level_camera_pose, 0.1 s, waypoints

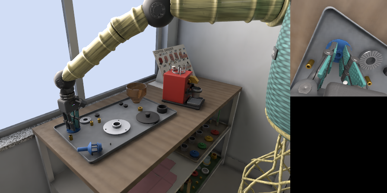R -341 517 787, 0 100 1, 49 -1 87, 17. Base. Camera 1327, 0 42 91, 100 -1 0
R415629447500600501549499587017 B500500500

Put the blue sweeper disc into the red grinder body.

R416625448500600500548500588009
